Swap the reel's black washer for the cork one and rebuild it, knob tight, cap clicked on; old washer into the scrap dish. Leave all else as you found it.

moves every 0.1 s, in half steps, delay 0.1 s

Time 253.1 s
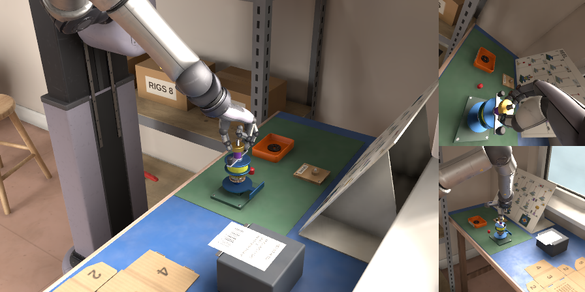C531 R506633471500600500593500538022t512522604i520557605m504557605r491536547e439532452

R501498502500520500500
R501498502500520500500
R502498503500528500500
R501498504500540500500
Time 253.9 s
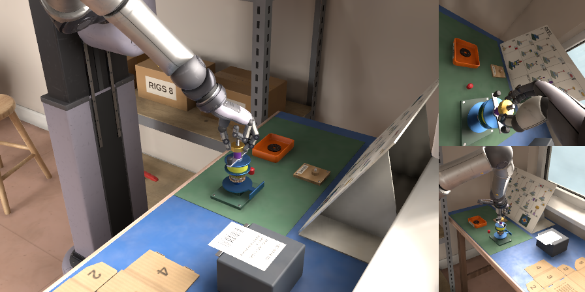C531 R506633471500600500600500501022t511522604i520557605m504557605r491536547e437534450

R501498502500556500500
R501498502500554500500
R501498502500546500500
R501500502500496500500t509521493i498490497m500489495
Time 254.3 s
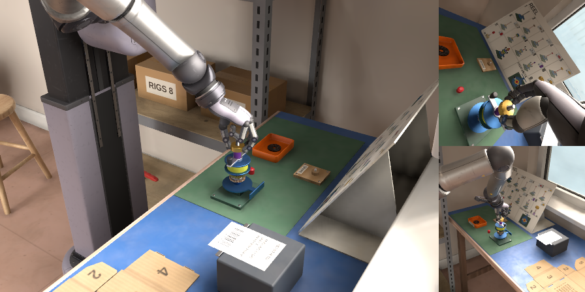C531 R506633471500600500596500471021t508523604i521556605m505557605r491536547e438536449

hold
hold
hold
hold
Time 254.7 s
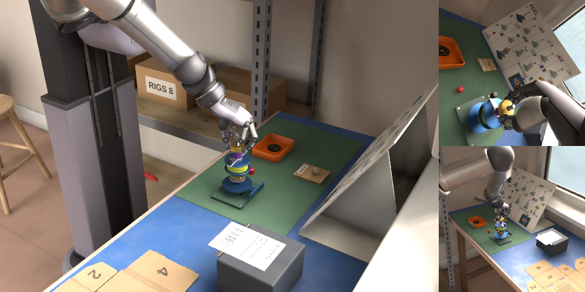C531 R506633471500600500597500476021t510522604i521556605m505556605r491536547e438536449

R499498503500512500500t509522492m500490496
R499498503500524500500
R499498503500534500500
R501498502500534500500
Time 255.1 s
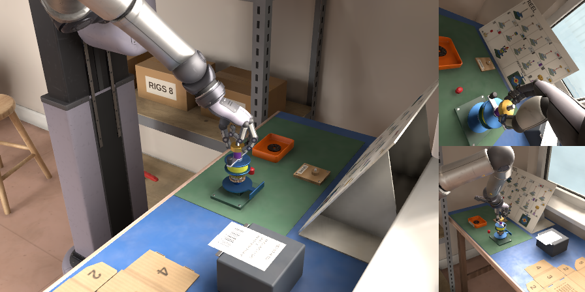C531 R506633471500600501595500470022t510522604i521556605m505557605r491536547e439536449

R501498502500526500500
hold
hold
hold
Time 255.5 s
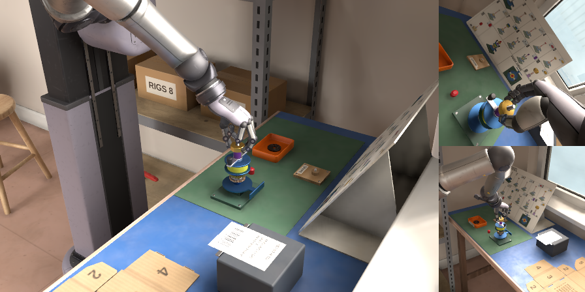C531 R506633471500600501591500458022t510522604i521556605m505557605r491536547e441537449

Rt510522493i497489497
hold
Rt506511497i498495499m500494498
Rt500501500i501500500m500499500
R499490503t500499500i500502500m500502500
R501476504t500498500i500503500m500503500e491486504
R509470523t501497500i500504500m500504500e506482513
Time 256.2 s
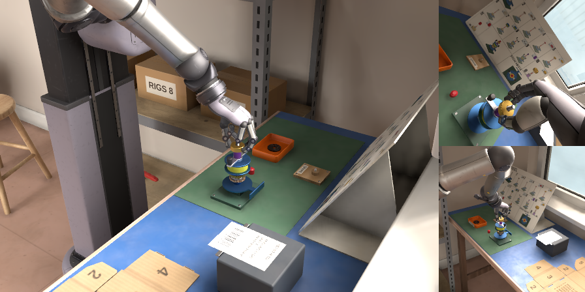C531 R506633471500600501590500457025t509520604i522557605m505558605r491536547e441536450

R522476556498504501500t501495500i500505500m500505500r500499502e539486524
R535504583t502501500i499499500m500497500r500499504
R541542598498506501500m500496500r501498505
R539580592500506500500r501498505
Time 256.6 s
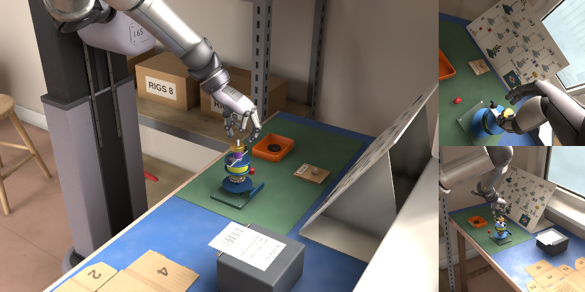C531 R509630478500600500590500456032t511517604i521561605m505562605r491535548e445534453

R531610573500506500500t501502500r500499504
R521616551r500500503
R510604532502504499500r500500502e555594516
R504574517e529570507
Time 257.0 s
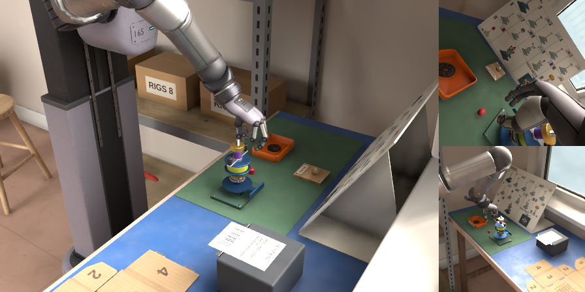C531 R514645490499600500588500453025t512520604i520558605m505558605r492534554e463547459

R500542507r500500501
hold
hold
hold
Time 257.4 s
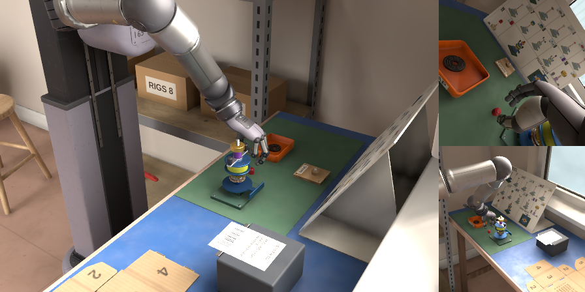C531 R515654492500600500588500452025t512520604i520558605m505558605r492534555e467555460

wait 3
R500498500
hold
hold
R501514497
R501528497
R500538500
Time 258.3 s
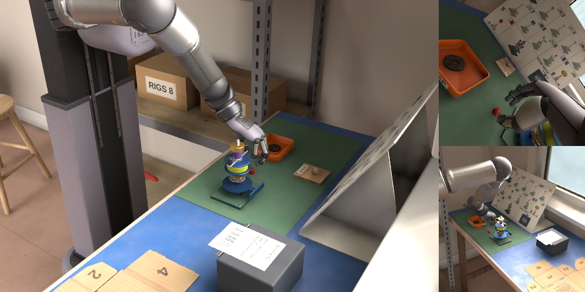C531 R515655492500600500588500452025t512520604i520558605m505558605r492534555e467556459

R500538500t500504500i500496500m500496500
R501526502t500505500i500495500m500495500
R501514502499502498500i500495500m500495500
Rt500504500i500495500m500495500
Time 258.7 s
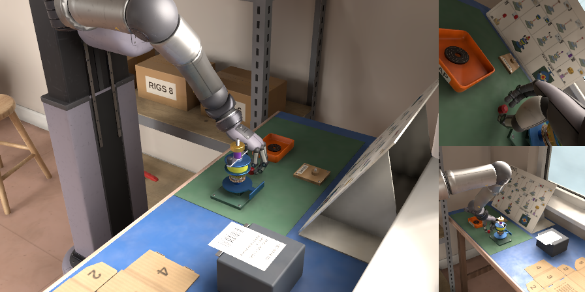C531 R515661491500600500588500452020t512523604i520555605m505555605r492534555e468560460

Rt500504500i500495500m500495500
Rt500504500i500495500m500495500
Rt500504500i500495500m500495500
Rt500499500i500499500
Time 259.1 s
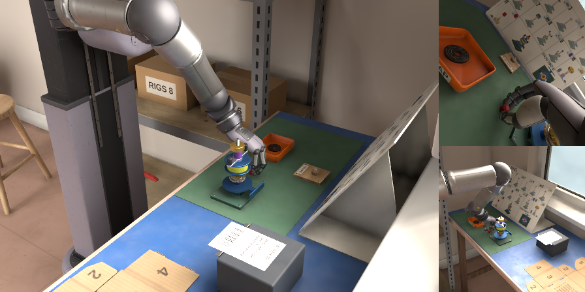C531 R515662491500600500587500451010t512527605i520550606m505550606r492534555e468561460

Rt501505499i499498499m500498499
R498490501t501510497i499496498m500497498r500500498
R498474501t502514496i499495498m500496497
R499448498t501512496r500500497
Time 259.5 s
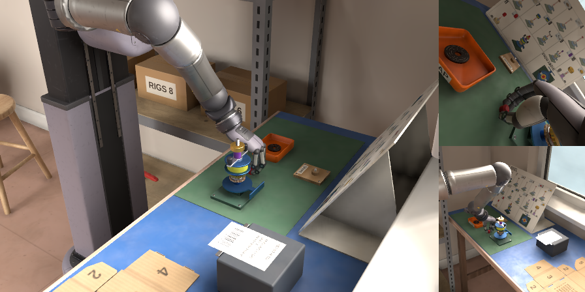C531 R515661491500600500587500451009t512527605i520549605m505548606r492534555e468561460

R497420495t501512496i498493498m500494497
R494398487r500500498e460416484
R490384478r500500498e445408480
R484382467498498501500
